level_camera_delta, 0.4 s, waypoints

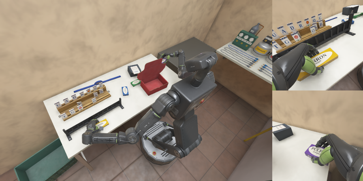R 388 1001 1266, -53 79 -31, -67 -17 72, 44, tips 16 15 124, 21 69 124, 4 81 126, -12 78 122, -28 74 109. L -221 1067 461, 32 90 29, 45 13 -89, 50, tips 15 -15 124, 21 -82 125, 4 -79 125, -12 -77 122, -28 -78 109. Base. Camera 1087, 6 78 62, 100 -8 0

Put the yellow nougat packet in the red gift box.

R500500500500500500485t499516497i500500500m501488498r500496499l500500500 L508477495500500500485t501484498i500509499m500507499r500502499l500500500 B500500500
